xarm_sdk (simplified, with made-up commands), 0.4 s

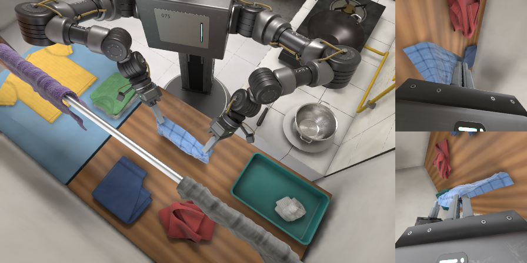R 515 6 974, 52 49 -70, -45 -53 -72, 8. L 590 193 973, 59 -44 -67, 53 -41 74, 2. Base. Camera 841 224 1751, -37 -9 -93, -22 98 -1
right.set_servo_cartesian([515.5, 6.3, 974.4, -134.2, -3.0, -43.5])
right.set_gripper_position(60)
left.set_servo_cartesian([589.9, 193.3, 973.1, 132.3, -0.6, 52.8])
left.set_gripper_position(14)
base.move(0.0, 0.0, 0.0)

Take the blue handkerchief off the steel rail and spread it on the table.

right.set_servo_cartesian([544.5, -5.6, 944.4, -134.9, -0.5, -43.5])
right.set_gripper_position(39)
left.set_servo_cartesian([618.8, 181.3, 943.1, 135.0, -0.1, 52.8])
left.set_gripper_position(0)
base.move(0.1, 0.0, 0.0)
